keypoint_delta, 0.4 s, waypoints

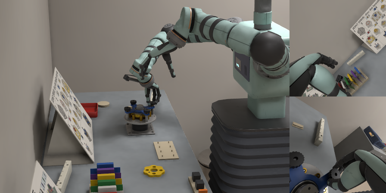R 34 742 1984, 0 100 0, 62 0 78, 21, tips 13 22 105, 18 56 106, 3 56 105. L 43 455 1465, 0 100 0, 99 0 11, 81, tips 13 10 103, 18 -89 104, 3 -90 105. Base. Camera 859, 0 34 94, 100 0 0

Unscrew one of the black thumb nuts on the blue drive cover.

R500500500492501501508500498t500499500i501502500m500502500 L501500500499500500499500500 B500500500
